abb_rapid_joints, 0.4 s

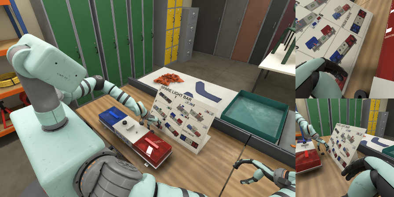R joints 41 62 -16 41 162 -131 7, 440 -453 215, -46 54 -71, 76 64 0, 49, tips 12 8 105, 18 70 106, 3 70 105. L joints 73 39 -96 89 53 -42 73, 511 63 53, -1 1 -100, -86 52 1, 53, tips 13 -6 104, 17 -72 105, 3 -73 105. Torso joints 356. Base. Camera -39 -415 806, 59 57 -57, 69 -72 -1
T_ROB_R: MoveAbsJ [41.2,61.5,-16.1,41.4,162.2,-131.2,7.4], vmax, fine, tool0;
T_ROB_R: g_MoveTo 48.8;
T_ROB_R: Set_thumb [12.4,8.5,104.6];
T_ROB_R: Set_index [17.8,69.9,105.5];
T_ROB_R: Set_middle [3.1,69.8,105.1];
T_ROB_L: MoveAbsJ [73.4,39.1,-95.9,89.0,53.2,-42.4,73.4], vmax, fine, tool0;
T_ROB_L: g_MoveTo 53.5;
T_ROB_L: Set_thumb [12.8,-6.4,104.3];
T_ROB_L: Set_index [17.4,-72.3,105.5];
T_ROB_L: Set_middle [3.4,-72.6,105.0];
Set_torso [356.1];
Set_base [0.0,0.0,0.0];

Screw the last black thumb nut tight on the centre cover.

T_ROB_R: g_MoveTo 49.1;
T_ROB_R: Set_thumb [12.5,8.5,104.7];
T_ROB_R: Set_index [17.8,70.0,105.5];
T_ROB_R: Set_middle [3.2,69.9,105.0];
T_ROB_L: MoveAbsJ [69.6,38.6,-95.1,87.4,48.3,-41.1,74.4], vmax, fine, tool0;
T_ROB_L: g_MoveTo 42.8;
T_ROB_L: Set_thumb [12.8,-12.4,104.3];
T_ROB_L: Set_index [17.4,-68.3,105.5];
T_ROB_L: Set_middle [3.4,-67.6,105.0];
Set_base [-0.2,0.0,0.0];
